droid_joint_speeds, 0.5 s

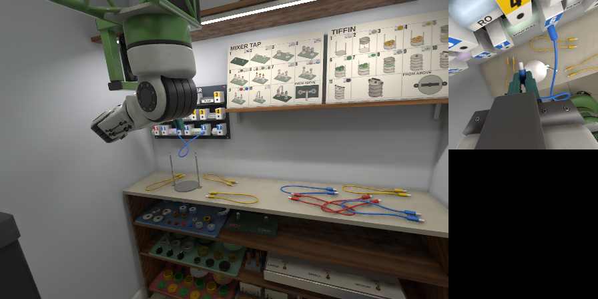R joints -76 74 61 88 -69 -94 11, 834 297 330, 39 0 -92, -22 -97 -10, 14. Torso joints 464. Base. Camera -95 -295 476, 90 34 -26, 34 -94 -7

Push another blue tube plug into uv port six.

[0.16, -0.05, -0.11, -0.62, 0.12, 0.19, 0.06, 1.00, -0.003, 0.000, 0.000, 0.000]
